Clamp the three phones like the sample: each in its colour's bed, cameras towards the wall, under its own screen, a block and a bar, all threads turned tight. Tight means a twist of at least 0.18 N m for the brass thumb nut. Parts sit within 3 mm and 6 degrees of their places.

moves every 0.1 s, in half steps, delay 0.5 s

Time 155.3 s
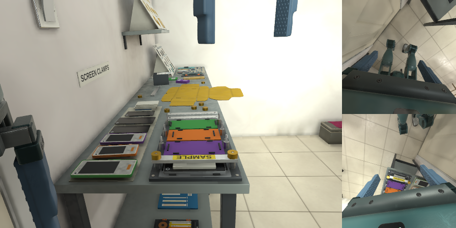C519 R522502322499600501411499455110e594462306 L461533274499600500589501545110e422436226

hold
R500506500 L500506500
R500518500e500518500 L500518500e500518500
R500536500e500536500 L500536500e500536500
R500548500e500546500 L500548500e499546502
R500550500e502546501 L500550500e500544504
R500548500e502546501 L500548500e503542504
R500544500e500544500 L500544500e502542501
R500538500e500542500 L500538500e499542497
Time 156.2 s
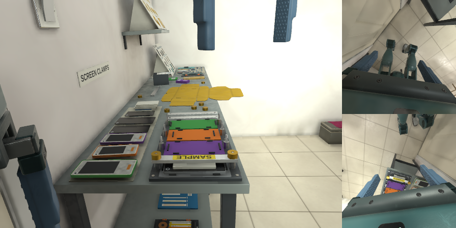C519 R522506322499600501411499455110e594466306 L461537274499600500589501545110e423439226

R500528500e497536496 L500526500e496540491
hold
hold
L500500500
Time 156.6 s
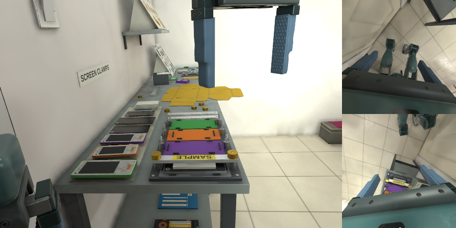C519 R522516322499600501411499455110e594475306 L461548274499600500589501545110e423448227

hold
hold
hold
B501498500
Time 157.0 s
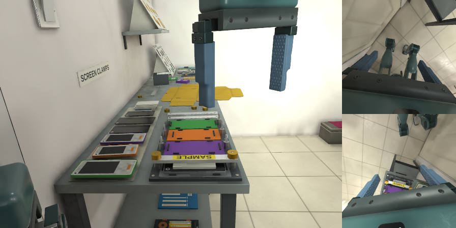C519 R522519322499600501411499455110e594480306 L461551274499600500589501545110e422454226

B502495499
B503492499
B504488498
B505485498
B506482497
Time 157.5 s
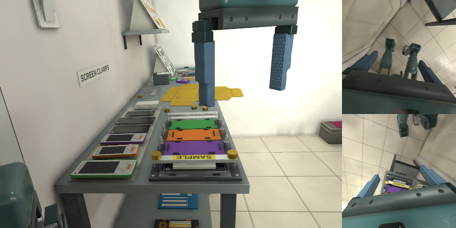C519 R522520322499600501411500455110e594480306 L461551274499600500589501545110e423454226

B507480497
B508477496
B509475496
B509472495
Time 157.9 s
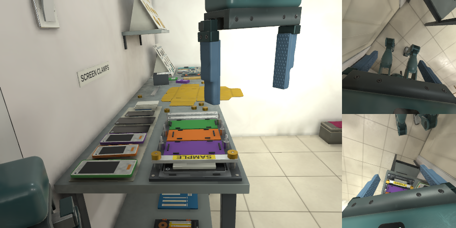C519 R525520325499600501410500455110e598480309 L464551277499600500590501544110e426454230

B510470495
B511467495
B512466495
B512464495
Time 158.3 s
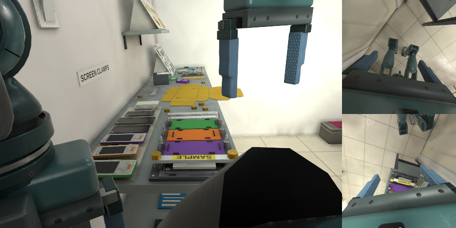C519 R533520331499600501410500456110e606480315 L471551284499600500590501544110e433454238

B513463494
B513461494
B514461494
B514460494
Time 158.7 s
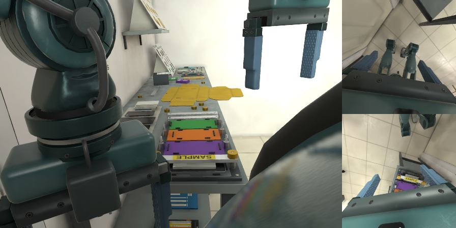C519 R544520341499600501409500458110e618480324 L482551294499600500591501542110e444454249

B514460493
B514459493
B514459493
B514459494
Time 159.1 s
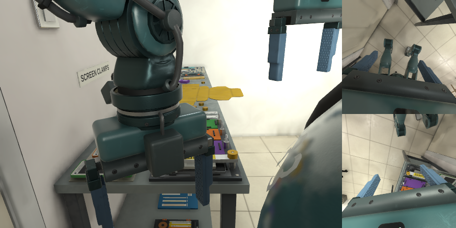C519 R558520352499600501409499459110e632480334 L495551307499600500591501541110e456454263

B513460494
B513461494
B513462494
B513464494
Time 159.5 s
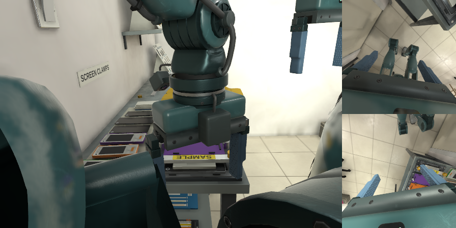C519 R574520364499600501408499461110e647480345 L509551320499600500592501539110e470454277

B512465494
B511467495
B511469496
B510471496
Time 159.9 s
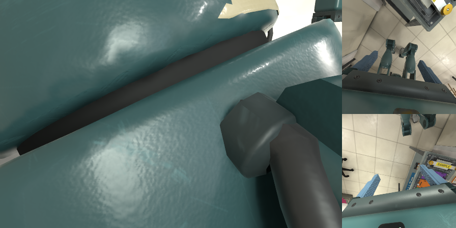C519 R589520375499600501407499463110e661480355 L524551332499600500593501537110e483454290

B509474496
B508476496
B507479496
B506481497
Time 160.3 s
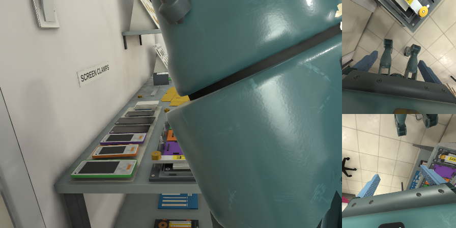C519 R602520385499600501407499464110e674480363 L537551343499600500593501536110e495454301

B506484497
B505487498
B503491499
B502494499
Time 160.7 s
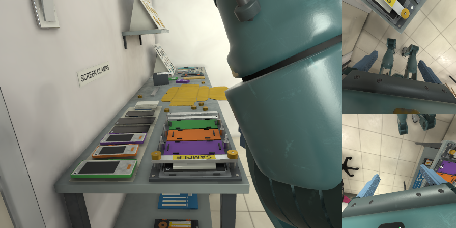C519 R611520391499600501406499465110e681480368 L545551350499600500594501535110e502454307

hold
B501498501
B502497505
B505494509
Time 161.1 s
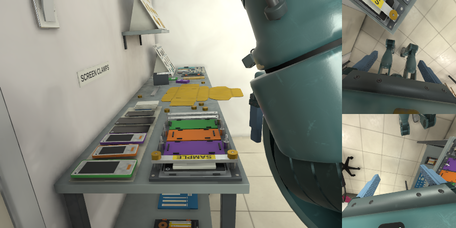C519 R618520396499600501406499466110e688480372 L552551356499600500594501534110e508454313

B507490512
B509487516
B511484521
B514481525
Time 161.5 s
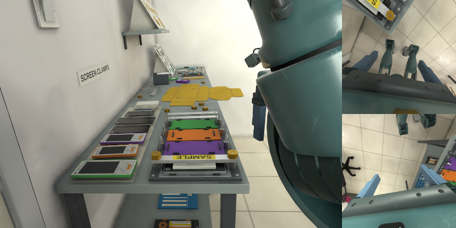C519 R619520397499600501406499466110e689480373 L553551356499600500594501534110e509454314

B516478528
B517476531
B519474535
B521472538
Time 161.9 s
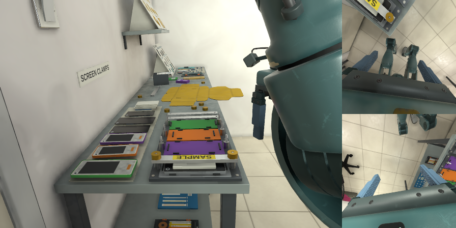C519 R618520402499600501407499462110e689480383 L553551359499600500593501538110e512454315

B523470541
B524468543
B525466545
B526464547
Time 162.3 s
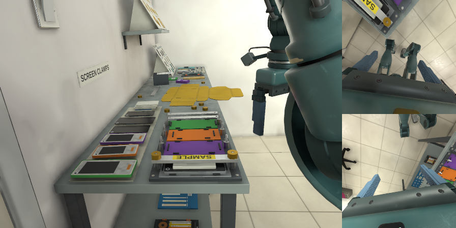C519 R615520414499600501411500454110e687480402 L555551365499600500589501546110e517454318

B527463549
B529462550
B529462551
B530461552
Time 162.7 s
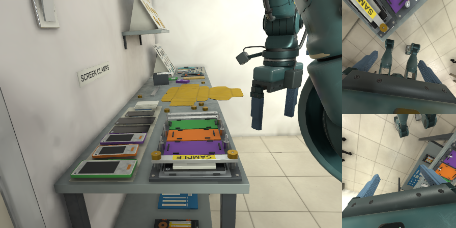C519 R609520430499600501417500444110e682480427 L555551374499600500583501556110e524454322

B530461553
B530461553
B530461553
B529461552
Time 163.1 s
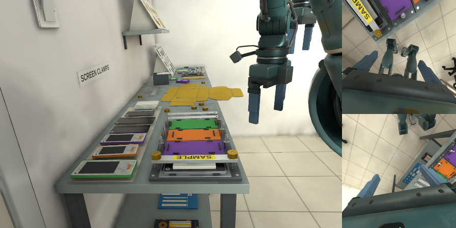C519 R601520445499600500425499434110e675480448 L555551383499600500575501566110e530454327

B528462551
B528463550
B528464548
B526465546
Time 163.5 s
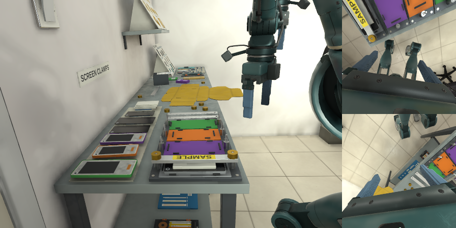C519 R587520465499600500438499422110e657480484 L552551395499600500562501578110e538454337

B524467544
B523469542
B522471539
B521473536
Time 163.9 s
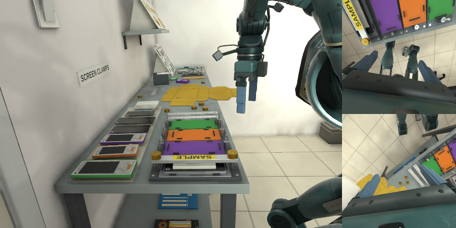C519 R573520479499600500450500413110e639480508 L548551405499600500550501587110e543454345

B519475533
B516477530
B514480527
B512483522
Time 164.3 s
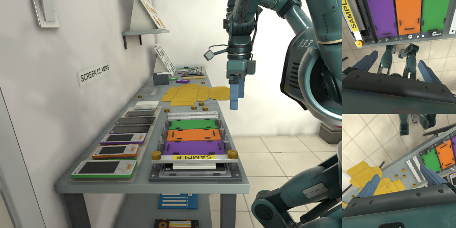C519 R559520489499600500462499408110e621480526 L544551413499600499538501592110e546454353

B510486518
B508489515
B506492511
B503495506
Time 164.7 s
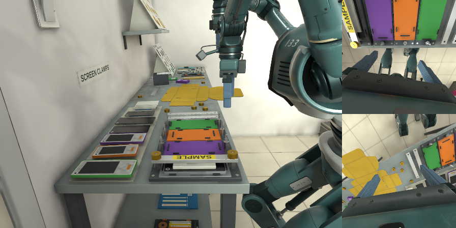C519 R548520495499600500470499405110e610480536 L540551418499600499530501595110e547454357

hold
hold
hold
hold
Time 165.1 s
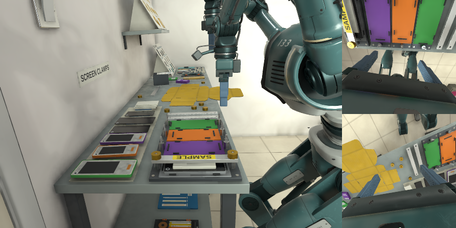C519 R541520499499600500475499403110e600480543 L537551421499600499525501597110e548454361

hold
hold
R478514504500526500460 L475504501500498500469e472516493
R452530509500554500460 L447510502e443536484
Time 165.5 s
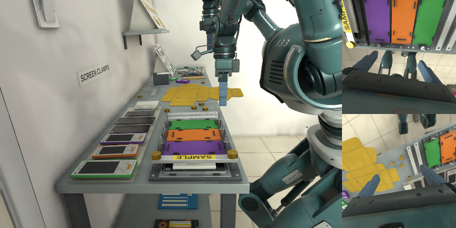C519 R540520499499600500476499403110e599480544 L537551422499600499524501597110e548454362

R428544513500578500460 L422514503501496498500e422554476
R418550516502594501466e447496482 L406516503500494500500e426558482
R412554518502602501500e438504481 L399518504500494500500e436558489
R409556519502604501500e430514482 L398518506500494500500e444554496
R409556519502604501500e430518480 L396518505502494501500e446558495
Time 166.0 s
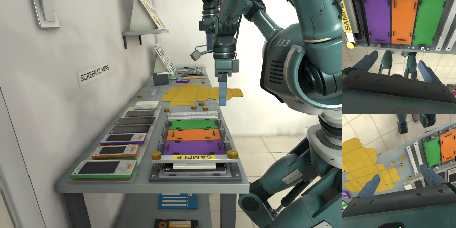C519 R537521500499600500464499407104e596479543 L534552422499600499523501597101e543457360

R410556517501604503500e430524480 L399518504501494503500e453556500
R410556517501604503500e430530475 L399518504e461550511
R410556517501602503500 L399518504500496500500e463550515
R410556517499604502500e427536467 L397518503500494500500e461556518
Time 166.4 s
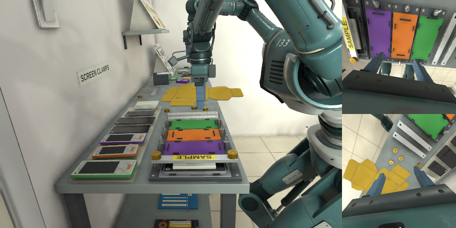C519 R522531503500600500419500442073e587479540 L517555422500600499520501598079e531466358

R409554516499604502500e427544463 L397518503502494501500
R409556516501604503500 L398518506501494503500
R410554517502604501500 L400518507501494503500
R414552514502602501500e428566443 L403520504499494502500
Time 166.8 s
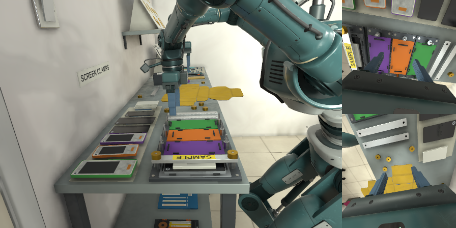C519 R501544507500600501403500523066e569485533 L493559423500600500516500599079e519481359

R418552514501596503500e433572438 L408526504499494502500
R440548512499570502500 L436534503
R461538507499542502500 L467540503
R481522502501518503500 L487528503
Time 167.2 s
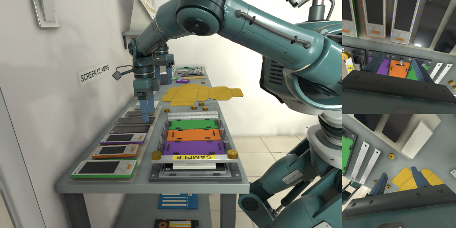C519 R484554511500600500438500578066e557492527 L474562424501600500512500599079e514490364

R494508499501506503500 L495510502502500501500
L500500500
R500498500500500500500
hold
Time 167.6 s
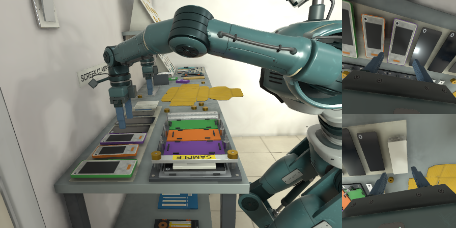C519 R468565514501600500499500600066e543505514 L456568425501600499508501600079e509500374

hold
L502510501
L502520501
L503528499
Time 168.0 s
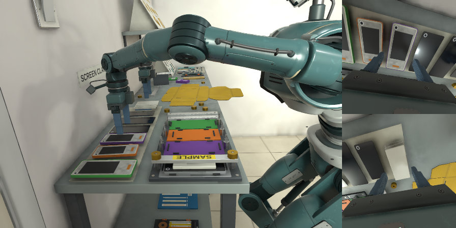C519 R466568514500600500507500600066e541508511 L454571425500600500508500600079e509503375

L503528499
L502528501
L500526500e495522497
L500520500
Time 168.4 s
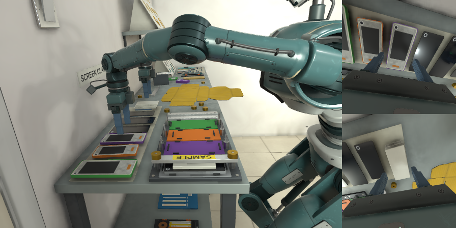C519 R466568514500600500507500600066e541508511 L454572425500600500508500600079e509503375

L500512500
L500506500
L500502500
hold
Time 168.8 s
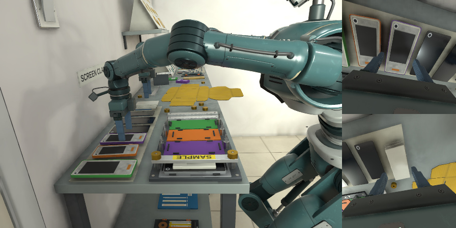C519 R466568514500600500507500600066e541508511 L455578425500600500508500600079e508506375

L500500500500500500483
hold
hold
hold
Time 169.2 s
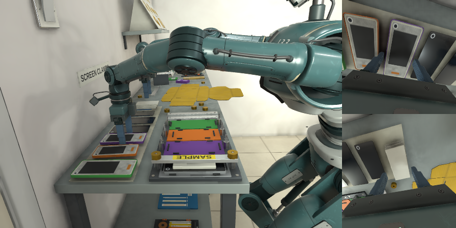C519 R466568514500600500507500600066e541508511 L455581425500600500508500600079e507509375

hold
L500500500500500500492
hold
hold
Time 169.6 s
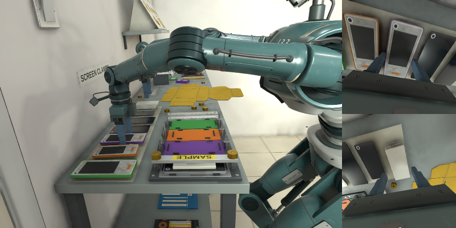C519 R466568514500600500507500600066e541508511 L455581425500600500508500600070e507509375

L500496500
L500474500
L502446501
L517424497
L536420491
L565446484
L591478477
L603496474e524456431
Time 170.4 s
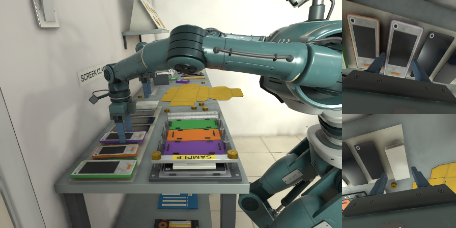C519 R466568514500600500507500600066e541509511 L455578425500600500508500600069e508508374

L603498474e527458439
L603500474e526466446
L604500472e526472448
L604500472e526476453
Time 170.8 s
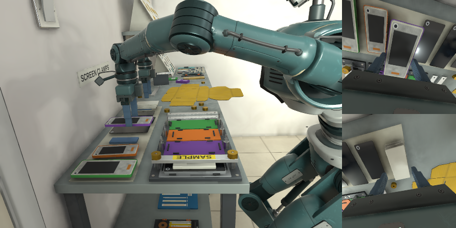C519 R466568514500600500507500600066e541509511 L467565422499600500508500600069e511495363

L603500474e525478459
L600510477499500497500e521484468
L590522479e514492478
L559538485e502502492
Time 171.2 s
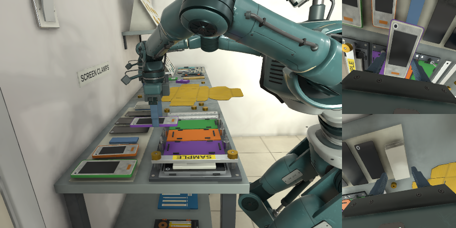C519 R466568514500600500507500600066e541509511 L489565416499600500508500600069e517487350

L526544493
L508532497
hold
hold
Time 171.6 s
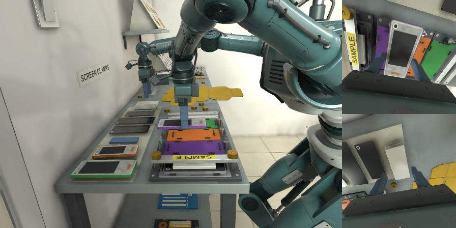C519 R466568514500600500507500600066e541509511 L508566412500600500508500600069e521484344

hold
hold
hold
hold
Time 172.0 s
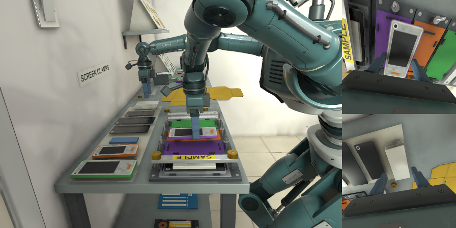C519 R466568514500600500507500600066e541509511 L513573410500600500508500600069e520485344

L498506486e500514482
L498512470499500502500e501530462
L498516465e503530459
L498516470e502528465
L498518479e499528475
L499520488e496526482
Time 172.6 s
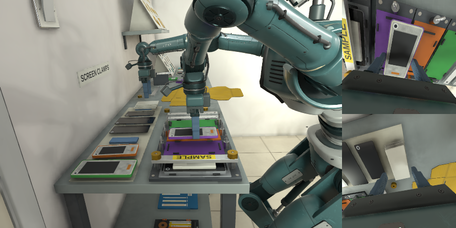C519 R466568514500600500507500600066e541509511 L513574409500600500508500600069e520486342

L500518496
L501514498
L500510500
L500508500500500500510
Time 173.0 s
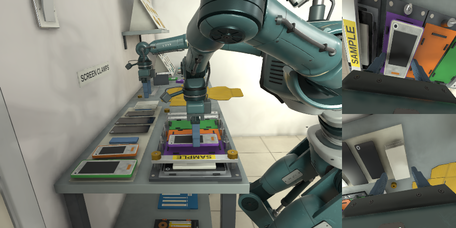C519 R466568514500600500507500600066e541509511 L512577403499600500508500600069e520493335

L498506499500500500508
hold
L500500500
hold
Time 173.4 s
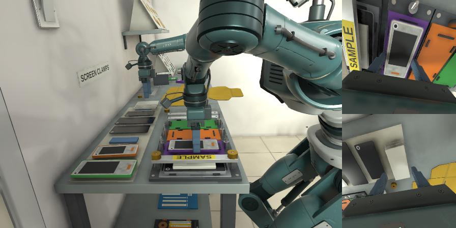C519 R466568514500600500507500600066e541509511 L512580402499600500508500600070e520496334

hold
hold
hold
L500496500
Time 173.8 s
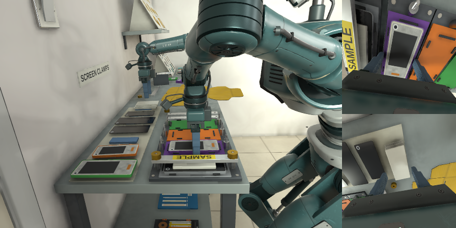C519 R466568514500600500507500600066e541509511 L512581402499600500508500600079e519496334

L500474500
L497448501500500500497
L485430512
L467428526e504470518
L443450545e488478545
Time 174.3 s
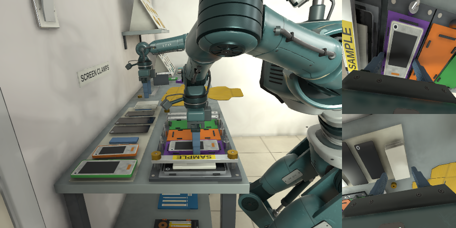C519 R466568514500600500507500600066e541509511 L512581402499600500508500600078e519496334

L427482559e472494564
L417500565e465506577
L417502565
L417502565502498501500
